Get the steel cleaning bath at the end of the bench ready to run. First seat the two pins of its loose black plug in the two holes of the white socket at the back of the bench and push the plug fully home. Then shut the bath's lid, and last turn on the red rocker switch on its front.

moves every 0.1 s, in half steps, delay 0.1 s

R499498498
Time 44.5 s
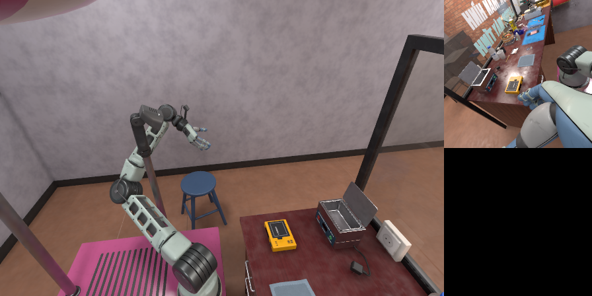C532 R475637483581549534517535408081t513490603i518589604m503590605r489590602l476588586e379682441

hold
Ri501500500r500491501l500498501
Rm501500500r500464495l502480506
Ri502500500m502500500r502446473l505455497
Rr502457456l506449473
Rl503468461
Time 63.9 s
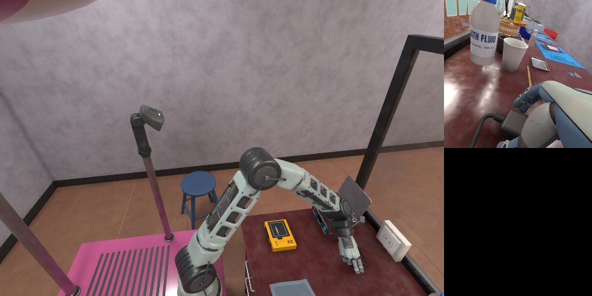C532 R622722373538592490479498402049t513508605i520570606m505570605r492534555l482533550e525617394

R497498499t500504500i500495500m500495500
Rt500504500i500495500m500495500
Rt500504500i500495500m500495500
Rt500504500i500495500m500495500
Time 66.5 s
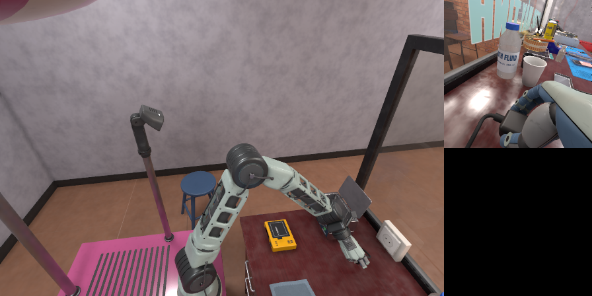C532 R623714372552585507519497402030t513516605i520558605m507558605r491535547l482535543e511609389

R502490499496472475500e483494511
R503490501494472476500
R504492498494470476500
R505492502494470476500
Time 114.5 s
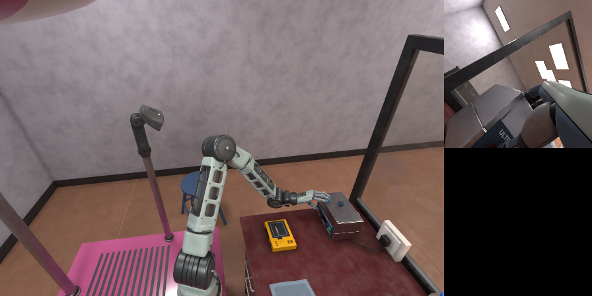C532 R609709438582549469552415503070t512505606i516589604m502587605r489583602l476579590e490628443

R506508503500500496500e504520520
R506510503500498496500
R509510504499498494500
R511512503499498494500
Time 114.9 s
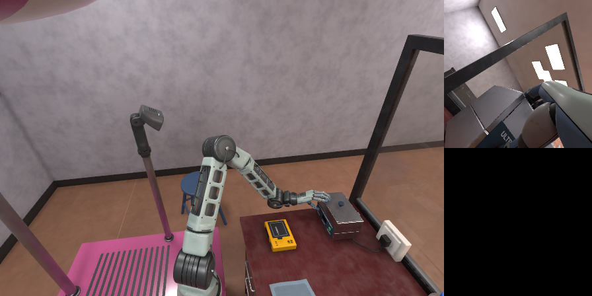C532 R609709439584545469548412502070t509504605i516588604m502586605r489583602l476579590e490631446

R513512502499498494500
R515512499499498494500
hold
R511512499498500496500
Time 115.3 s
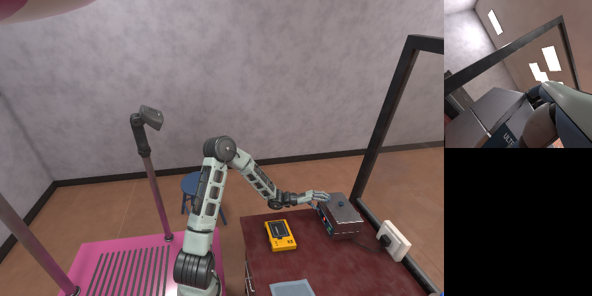C532 R610709439585542469545411502072t505502604i516587604m502586605r489583602l476579590e491633448

hold
R511510499
hold
hold
R505508497500498504500
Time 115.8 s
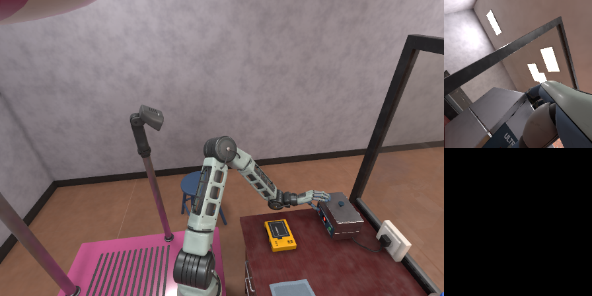C532 R610709439585541468544410502072t505502604i516587604m502586605r489583602l476579590e491633448

R498504496499498512500
R493498495498498514500
R487492496498498514500t503502500
R479486495503496514500t501498500i501493502m501496501r501500500l500502499
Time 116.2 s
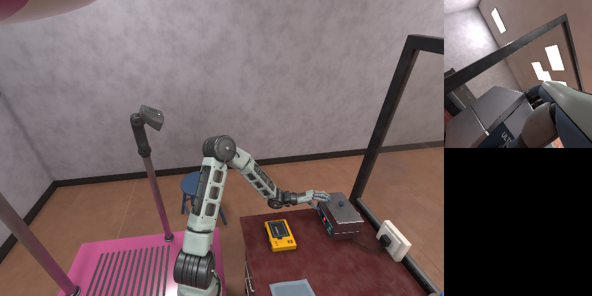C532 R609709439582547469551414503069t512505606i517587604m503585605r489582602l476579590e489628443

R474480498506492512500t500492499i500496501m500499500r500503500l500504498
R470474500506488512500t500488499i500500501m500502500r500504500l500506497
R468468499509488513500i500502500m500503500
R467464497510488515500i500502500r500502500
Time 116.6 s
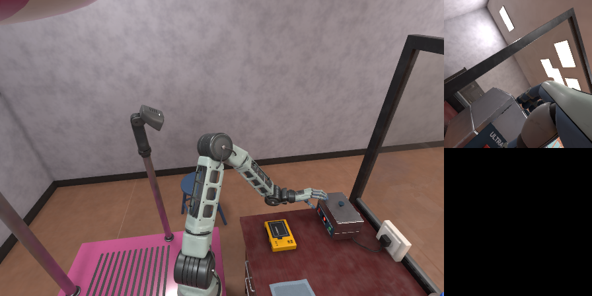C532 R604705439579556476559419504076t512496605i518584606m503584605r489585602l476583588e484617431

R467460497510486515500
R469454492513484516500
R468446490514484518500
R467446488512484519500
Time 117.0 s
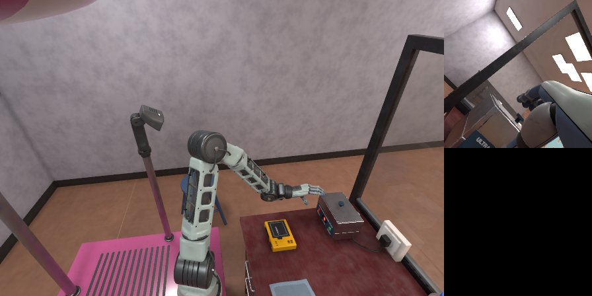C532 R597696438574567490568426503080t512493604i518586605m503585605r489586602l476585587e478605409

R470448491512484519500
R477458491510486515500
R483470493507490510500
R489484497
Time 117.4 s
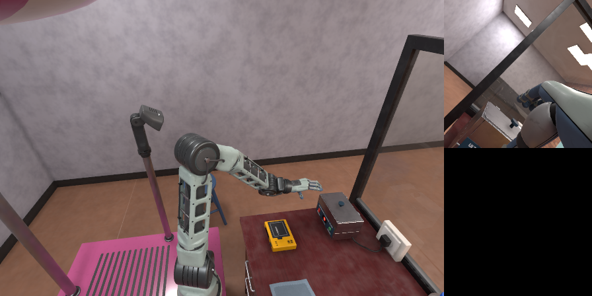C532 R591687437565576503576435506080t512493604i518586605m503585605r489586602l476585587e475599388

hold
hold
hold
hold
hold
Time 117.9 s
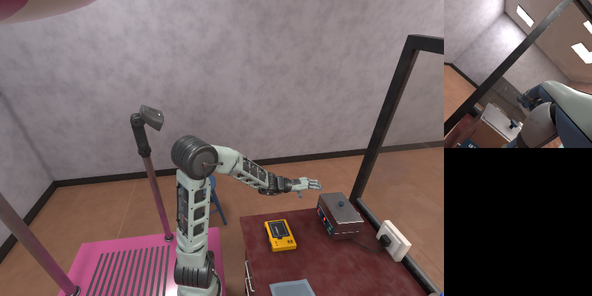C532 R590686437564576505576435506080t512493604i518586605m503585605r489586602l476585587e474598387

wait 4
R496498502
hold
R498498501
hold
hold
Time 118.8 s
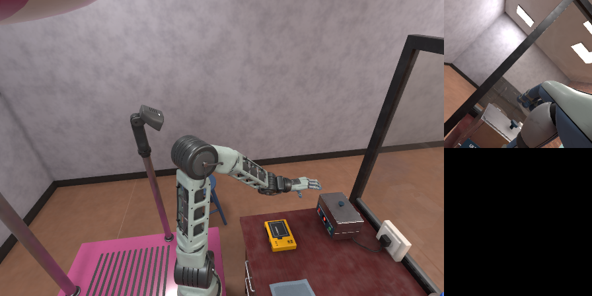C532 R590686437564576505576435506080t512493604i518586605m503585605r489586602l476585587e474598387

hold
hold
hold
hold
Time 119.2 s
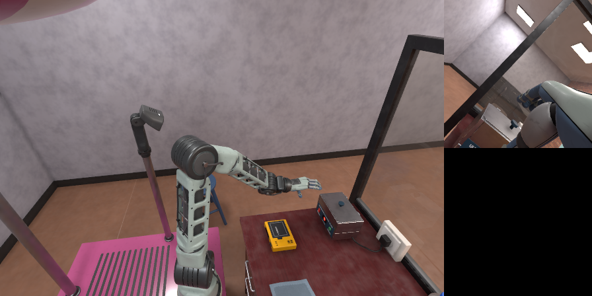C532 R590686437564576505576435506080t512493604i518586605m503585605r489586602l476585587e474598387

hold
hold
hold
hold
